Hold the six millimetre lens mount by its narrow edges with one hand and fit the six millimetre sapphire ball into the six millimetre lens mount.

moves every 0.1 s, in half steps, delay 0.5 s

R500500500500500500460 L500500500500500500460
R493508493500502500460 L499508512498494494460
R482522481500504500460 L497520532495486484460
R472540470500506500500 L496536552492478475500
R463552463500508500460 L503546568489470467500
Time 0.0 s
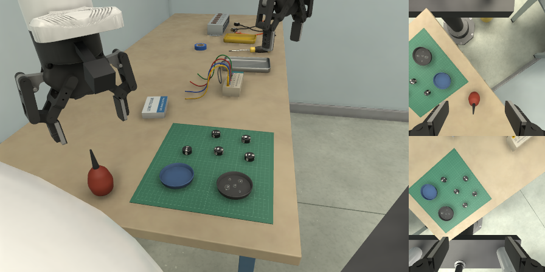C535 R542544393500600500576500565086e619469376 L461556335500600500424500435086e473474257

R460560455500508500460 L510554577487468463460
R458568453500510500464 L515562581487466463500
R458572455500510502500 L522564580487466463500
R460574457500508502500 L528564580487466461500
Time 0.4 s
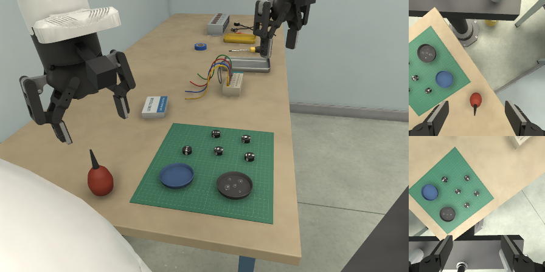C535 R540547390500600500577500563069e617469376 L461559340508600498429504429085e468477262

R463576461500508502500 L532566576487466463500
R465578463500510502500 L536566573489466463500
R467580465500510502500 L542564573489466463500
R467582467500508502500 L542564571489464463500
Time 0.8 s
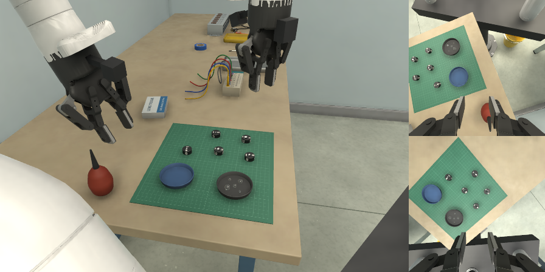C535 R531561380501600500582499558030e609472377 L463570357536593494452513413041e453494282

R474578472500508500500 L543560567489464463500
R478570476500510502500 L541554559489464461500
R482556481500508502500 L534542547491468465500
R487544487500506502500 L523532534494474472500
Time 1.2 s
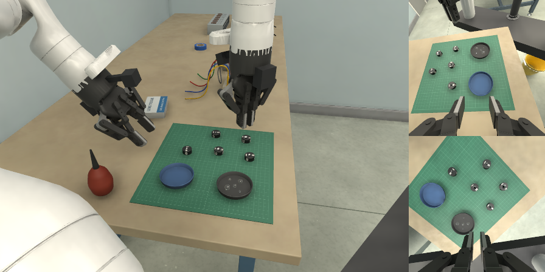C535 R521581371500600500586500551011e596477377 L472587375564576498483512402041e442520302

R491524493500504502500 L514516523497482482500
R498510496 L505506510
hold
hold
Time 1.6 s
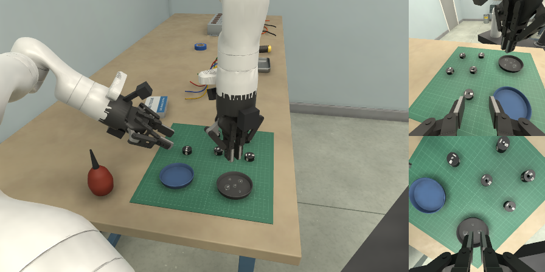C535 R516597365501600500589499545011e586483377 L481599388582556510510503401041e436537306

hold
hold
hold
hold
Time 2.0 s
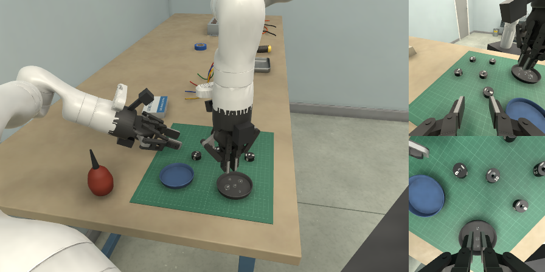C535 R515600364500600500590500544011e584484376 L483601391585550515518500402041e434541305

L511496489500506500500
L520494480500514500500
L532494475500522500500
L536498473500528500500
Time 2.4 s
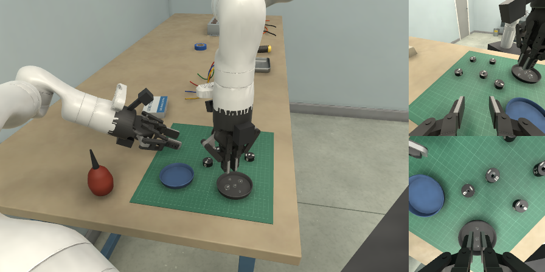C535 R515600364500600500590500544011e584484377 L483601391585550516518500402041e434541305

L540504475500530500500
L538506477498528500500
L531506482498524500500
L523504488500518500500
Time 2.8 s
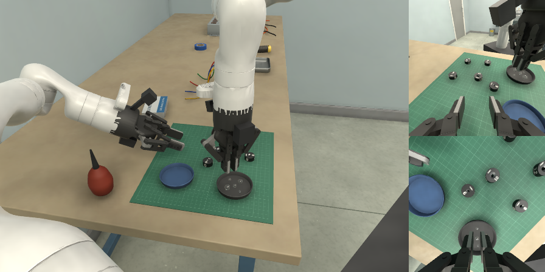C535 R515600364500600500590500544011e584484377 L487600387586550508509500400041e435541307

L511504493500510500500
hold
hold
hold
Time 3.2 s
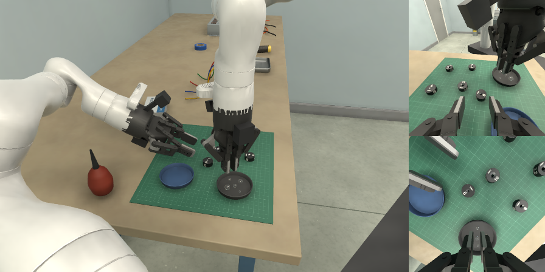C535 R515600364500600500590500544011e584484377 L494600382586550491490500400041e440543313

R500510500 L508506499
R500520500 L514512497
R502526500 L516518495
R500522500 L514518495
R500520500 L514518497
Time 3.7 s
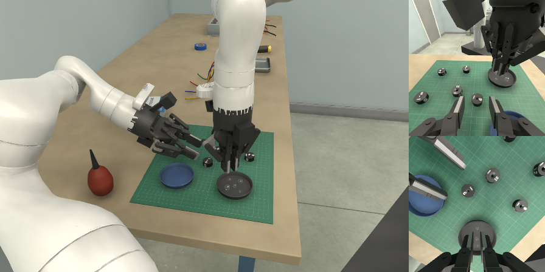C535 R515600364500600500590500544011e584484377 L496601381585550486484500401041e443545317

R500516500 L510518499
R502512500 L506514498
R500508500 L504510500
R500504500 L502506500
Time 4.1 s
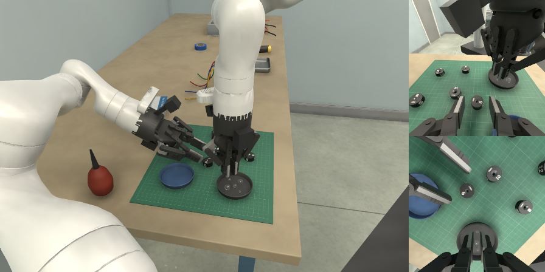C535 R515604364500600500590500544011e582485377 L499604380585550486484500401041e442545316

hold
hold
R500500500500502500489 L500498500500500500482
hold
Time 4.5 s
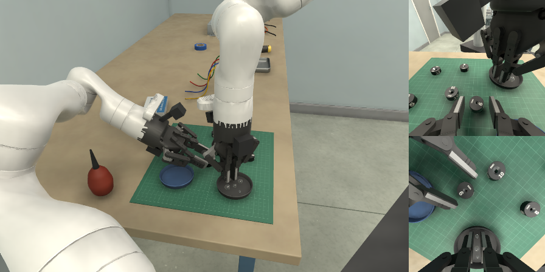C535 R516607364500600500590500544011e581486377 L501607380585550486484500401041e442546316

hold
hold
hold
hold
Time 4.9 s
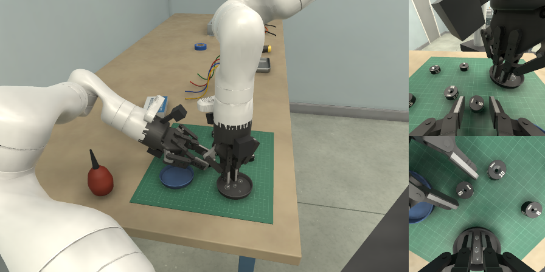C535 R516608364500600500590500543011e581486377 L501608380585550486484500401041e442546316

hold
hold
hold
hold
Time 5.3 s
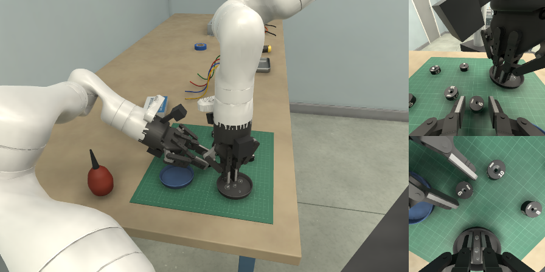C535 R516608364500600500590500543005e581486377 L501608380585550486484500401026e442546316

R500486500
R500472500
R496464502500508500500
R497468508500520498500
R492474523500530500500
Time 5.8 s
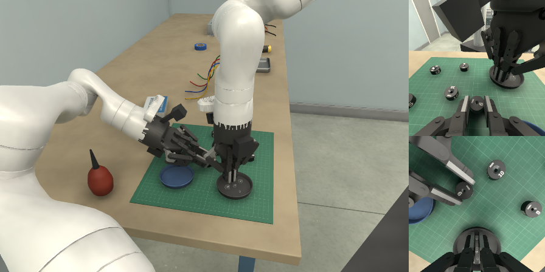C535 R516608364500600500590500543004e581486377 L501608380585550486484500401024e442546316

R487480537500534500500
R486494545500536500500
R486506545498538500500
R487514537500538500500
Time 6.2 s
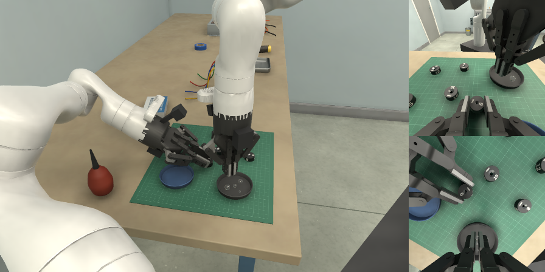C535 R515601365500600500593500536004e584484376 L501608380585550486484500401024e442546316

R486512531500536500500
R487512517500530500500
R491512511500524500500
R494508502
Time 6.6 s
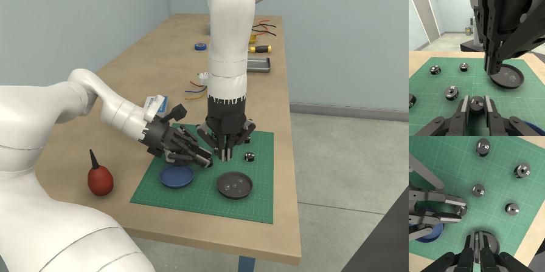C535 R513599373500600500599500513004e584485377 L501608380585550486484500401024e442546316

R496500500502502502500
hold
R500500500500500500500
hold
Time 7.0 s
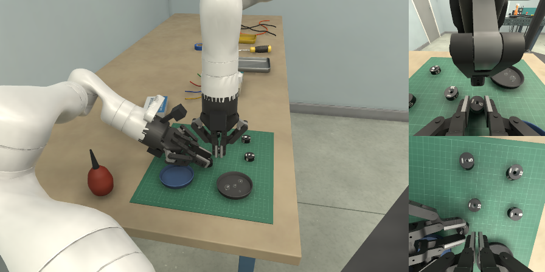C535 R510602379501600499599499485004e580488378 L501608380585550486484500401024e442546316

hold
R496500500
R490502501
R488504501
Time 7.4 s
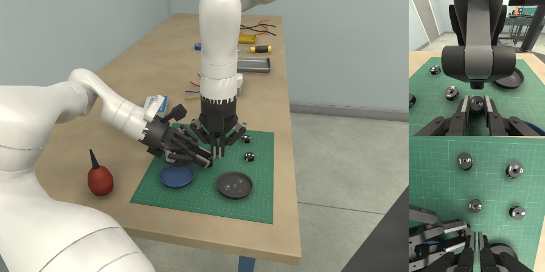C535 R509602379500600500599500484004e580487378 L501608380585550486484500401024e442546316

R490504503
R490504503
R490504503
R490504501
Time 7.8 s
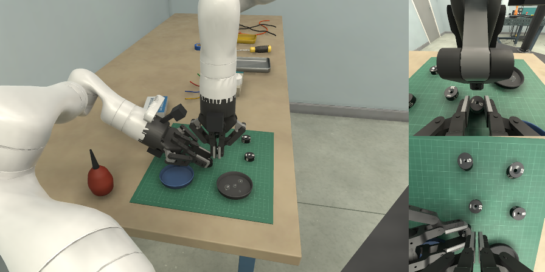C535 R508602379500600500599500484004e579488378 L501608380585550486484500401024e442546316

R490504501
R490506501
R492508503
R494510502
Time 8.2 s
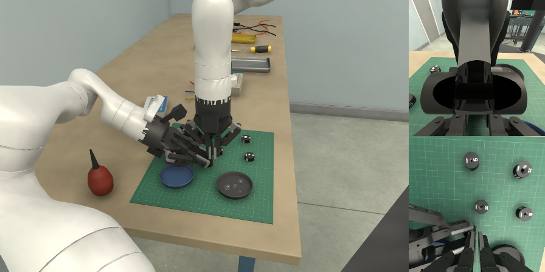C535 R506603379500600500599500484004e578489378 L501608380585550486484500401024e442546316

R496508500
R496504500
R498502500
hold
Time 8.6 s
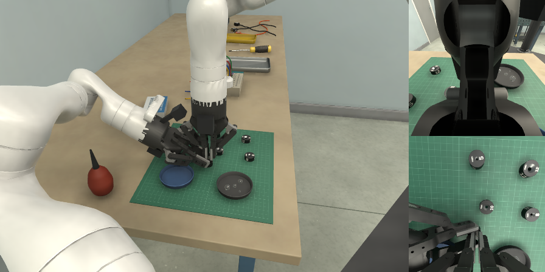C535 R504604380500600500599500484004e575492379 L501608380585550486484500401024e442546316

hold
hold
R500500500500500500510
R500500500500500500505
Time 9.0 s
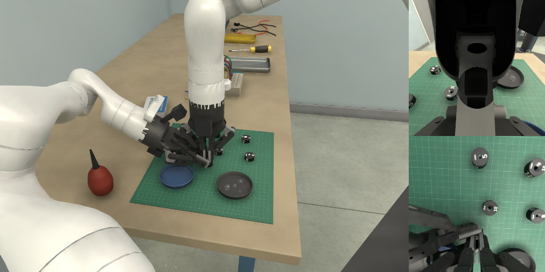C535 R503606380500600500599500484004e574492379 L501608380585550486484500401024e442546316

hold
hold
hold
hold
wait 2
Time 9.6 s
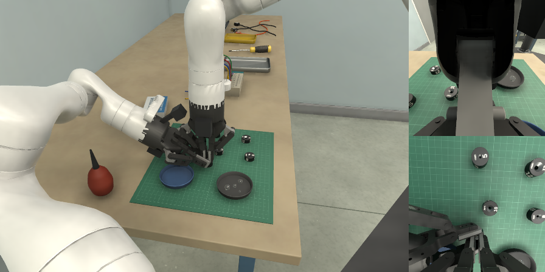C535 R503606380500600500599500484015e574492379 L501608380585550486484500401024e442546316

hold
hold
R500496500
R502492500e503494492
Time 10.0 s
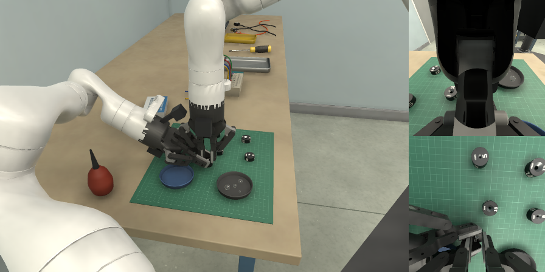C535 R503606380500600500599500484013e574492379 L501608380585550486484500401024e442546316

R504488500
R510486497
R518486497
R530484496
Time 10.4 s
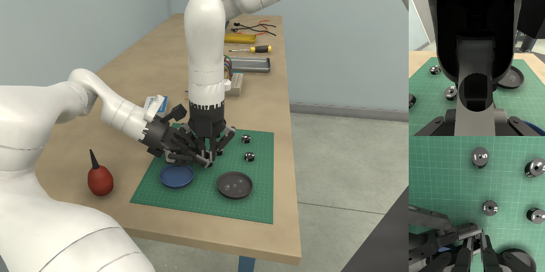C535 R503606380500600500599500484011e574492379 L501608380585550486484500401024e442546316

R534480495 L500502500500500500516
R532476495
R530472496
R532466495
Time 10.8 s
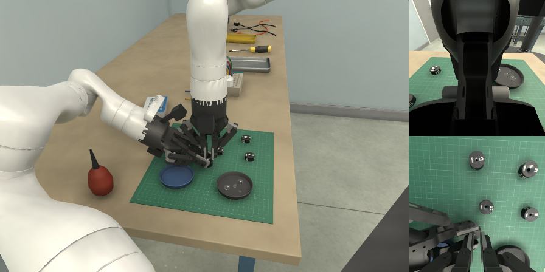C535 R505603379500600500599500484011e576491378 L501608380585550486484500401024e442546316

R532460493500500500540
R532456493500500500540
R528454496500500500540 L498492500
R524456498500500498540 L494484500
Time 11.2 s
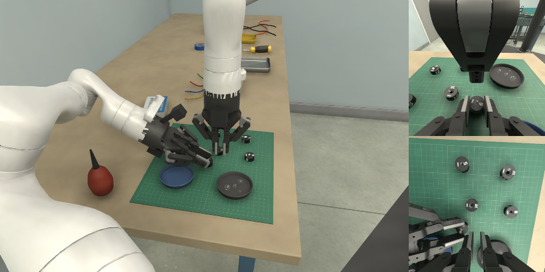C535 R512599378500600500599500484011e582485377 L501608380585550486484500401025e442546316

R520460496500500498540 L488472503
R516464497500500498540 L480462504
R512472497500500500540 L472448506500500500530
R508480499500500500528 L464438507
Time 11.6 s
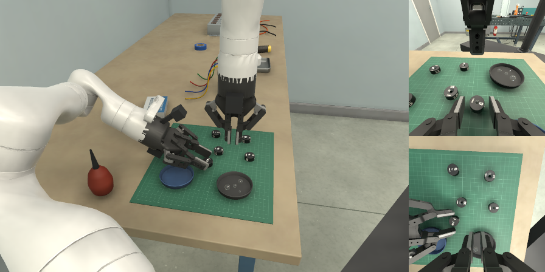C535 R519588377499600500599501484011e593478374 L501608380585550486484500401040e442546316

R506486500 L462436505
L462440505500502500500
L468452507
L476464504
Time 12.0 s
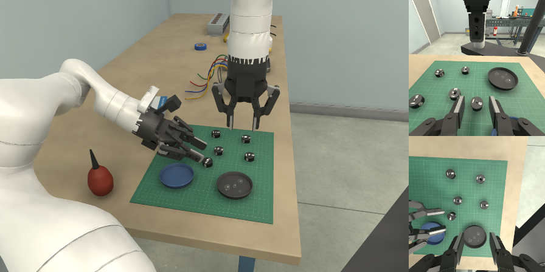C535 R523581376500600500599500484050e597476373 L498601381585550486484500401040e442544316

L486478501
L494492500
hold
L502502500
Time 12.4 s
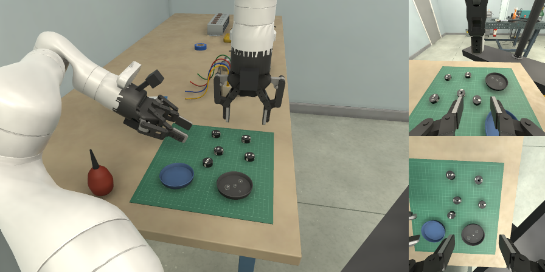C535 R524578376500600500599500484070e599475373 L488586382585550486484500401057e446542319

hold
hold
hold
hold
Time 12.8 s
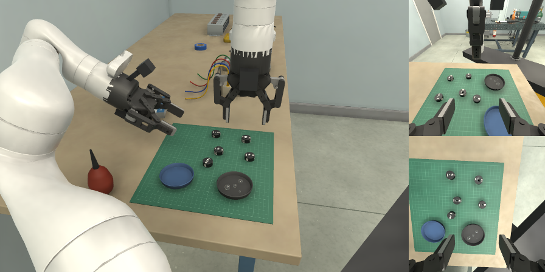C535 R524578376500600500599500484070e599475373 L486583382585550486484500401070e448543321

hold
hold
hold
hold
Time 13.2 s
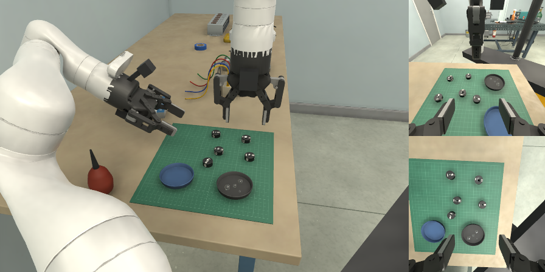C535 R524578376500600500599500484070e599475373 L486583382585550486484500401070e448543321

hold
hold
hold
hold
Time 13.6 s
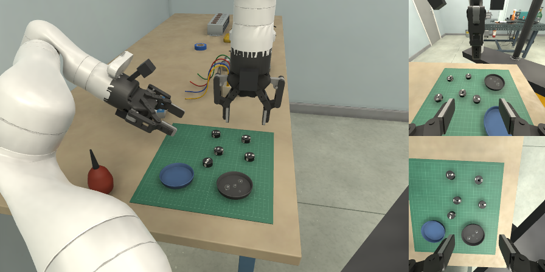C535 R524578376500600500599500484070e599475373 L486583382585550486484500401070e448543321

done
